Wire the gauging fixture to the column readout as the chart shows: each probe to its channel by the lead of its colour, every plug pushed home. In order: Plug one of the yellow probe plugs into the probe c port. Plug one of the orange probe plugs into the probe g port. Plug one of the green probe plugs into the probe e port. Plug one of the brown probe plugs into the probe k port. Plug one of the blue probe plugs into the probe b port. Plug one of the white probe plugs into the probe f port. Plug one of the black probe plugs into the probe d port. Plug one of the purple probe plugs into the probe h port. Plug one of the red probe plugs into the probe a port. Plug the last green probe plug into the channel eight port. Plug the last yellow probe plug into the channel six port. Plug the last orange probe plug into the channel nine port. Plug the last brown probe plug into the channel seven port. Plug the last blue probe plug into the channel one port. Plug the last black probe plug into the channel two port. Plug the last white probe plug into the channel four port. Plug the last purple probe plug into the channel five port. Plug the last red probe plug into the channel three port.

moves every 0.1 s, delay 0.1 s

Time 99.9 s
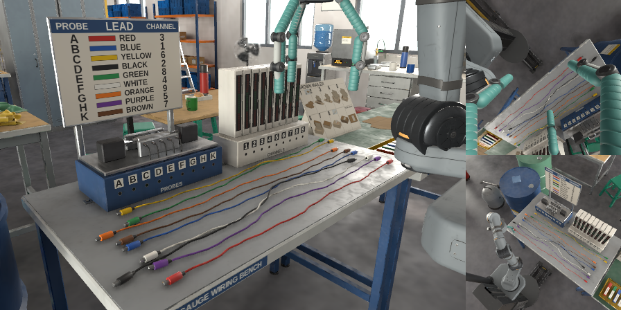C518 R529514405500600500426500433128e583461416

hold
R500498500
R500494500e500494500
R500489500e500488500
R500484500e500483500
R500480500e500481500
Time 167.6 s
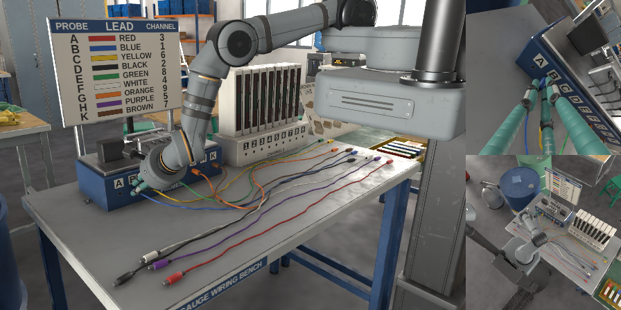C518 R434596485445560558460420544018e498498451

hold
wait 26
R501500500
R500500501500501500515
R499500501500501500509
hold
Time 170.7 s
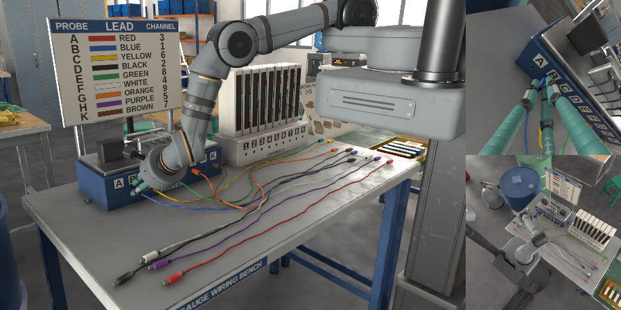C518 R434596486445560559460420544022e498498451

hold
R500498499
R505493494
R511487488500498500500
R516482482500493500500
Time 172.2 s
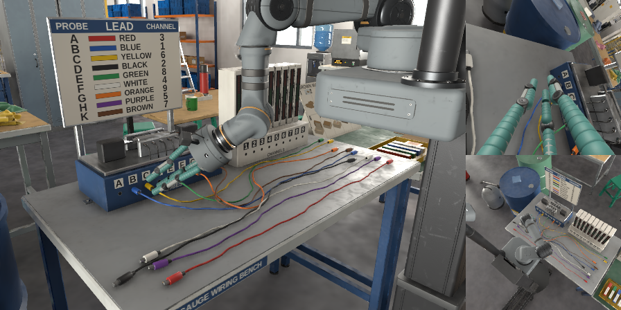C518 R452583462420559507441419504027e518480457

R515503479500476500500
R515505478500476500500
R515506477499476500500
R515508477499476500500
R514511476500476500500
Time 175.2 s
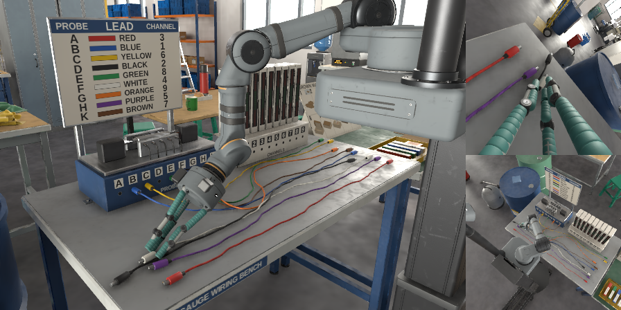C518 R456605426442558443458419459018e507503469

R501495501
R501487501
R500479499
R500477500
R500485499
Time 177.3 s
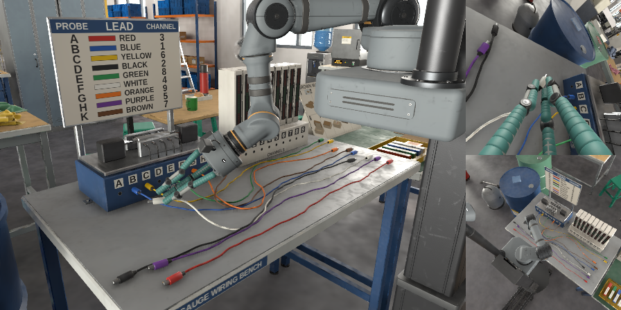C518 R459587458420559490442419494018e519484466

R515502536500524500500
R516504536501524500500
R516505536501524500500
R516506535500525500500
R515507535500524500500e494507486
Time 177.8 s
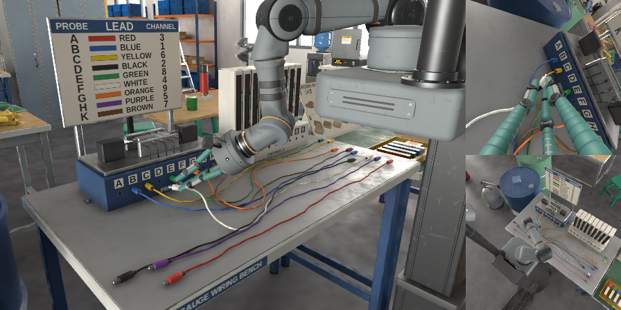C518 R467589479423559526445419520018e524485459

R513508535501524500500
R511509536501524500500
R509510533500522500500
R506510531500519500500
R499508529500514500500
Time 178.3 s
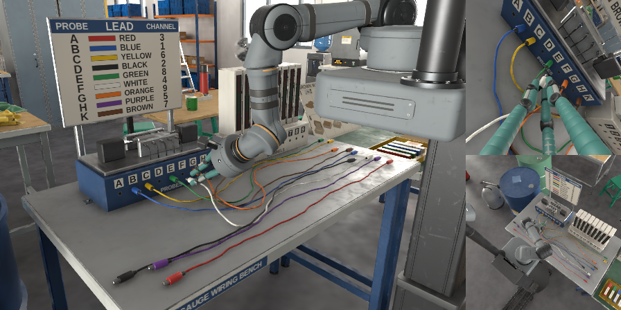C518 R474593497441559556458419541018e521490457

R492508527500508500500
R489505521500503500500
R491502513
R495500506
hold
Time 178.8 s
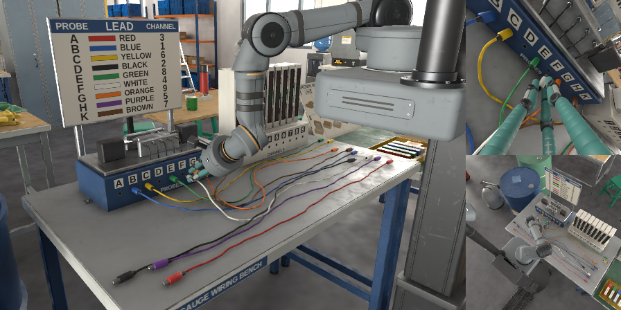C518 R470596509448559562463419545018e516494464

hold
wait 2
R498499500
R496498501
R496498502501500500500
R496499503
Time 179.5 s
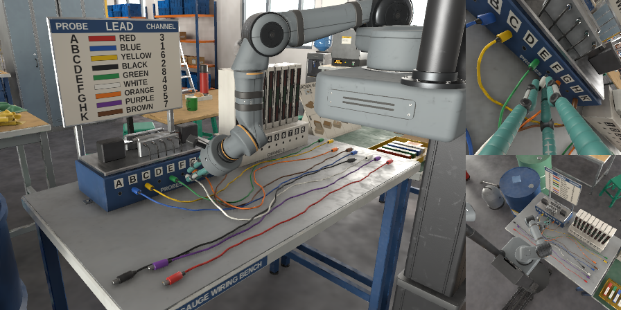C518 R469596509447558562463419545018e516493465

R497500503
R497500503
R496500504
R495500505
R495500506
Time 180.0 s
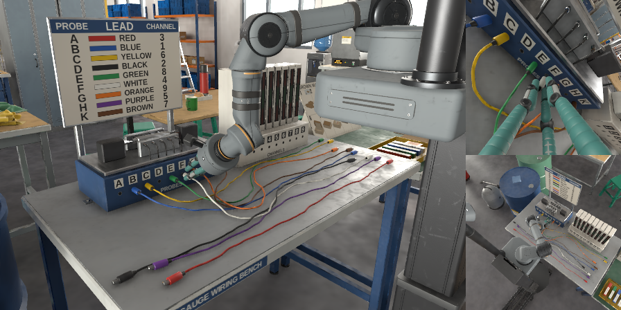C518 R467596511447558562463418544018e515494466

R493500507
R492500508500500501500
R491499510
hold
R495499506
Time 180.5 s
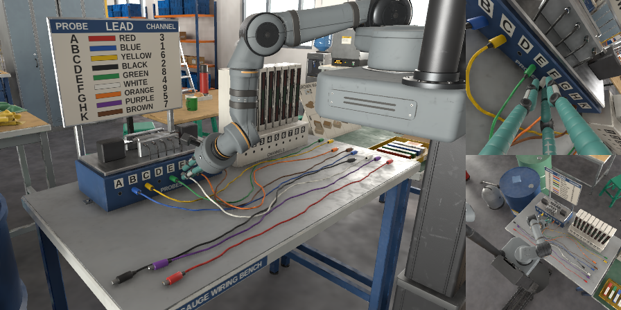C518 R465596513448559562462419545018e514494469

R498499502
R501499499
R502500498
hold
hold
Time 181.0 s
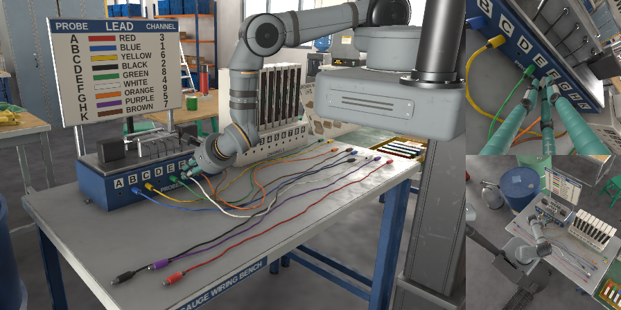C518 R465596513447558562463418544018e515494468

hold
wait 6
R501499499
R500499500500500500515
R500499500500500500509
R500500500
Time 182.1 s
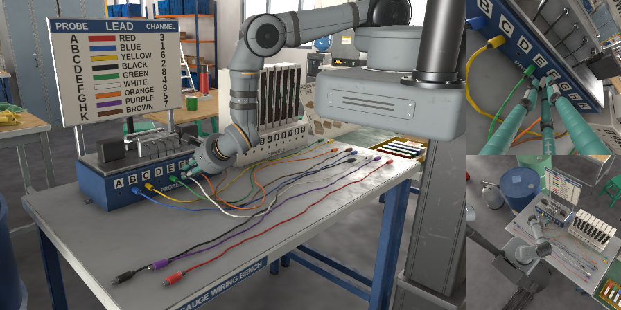C518 R465595513447558562463418544021e515494468

hold
R501499499
R506493493
R510487486500499500500
R512483478500493500500
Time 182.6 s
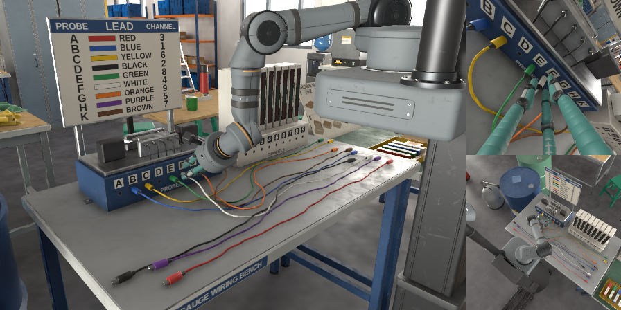C518 R467593511447558562463418544027e515493467

R511481472500486500500
R508483470500481500500
R503488470500478500500
R500491469500476500500
R498494468500475499500
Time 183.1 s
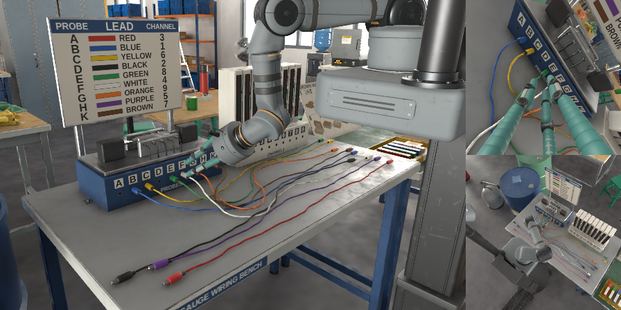C518 R471585495430558542451418531027e523483463

R497496466500475499500
R497497466500475500500
R496498465500475500500
R495499464500475500500
R493500462500475500500
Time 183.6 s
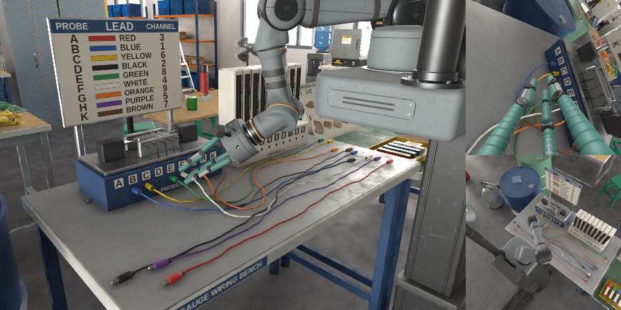C518 R469583476419558507442419505027e524480469

R493501461499475500500
R493503460499475500500
R492504459500475500500
R491505457500475500500
R491506456500475500500
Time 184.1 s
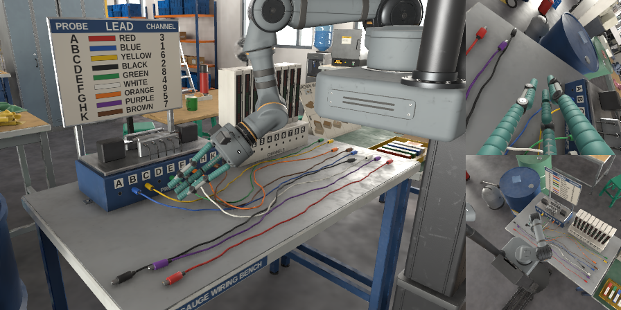C518 R465584455424558471446419479027e519481475

R490508454500475499500
R488511452500475499500
R487514451500477500500
R487516453500481500500
R487517461500488500500
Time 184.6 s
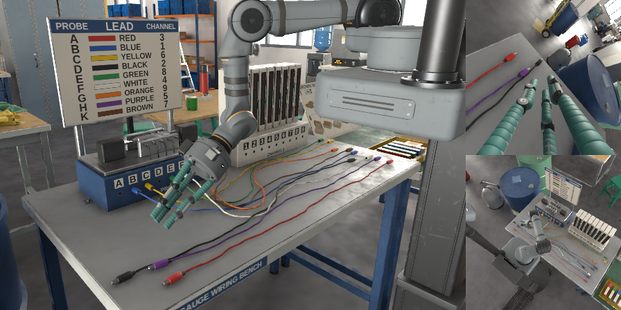C518 R459590429444558441460419457027e507486474

R488516470500494500500
R491514480
R493511489
R496507495
hold
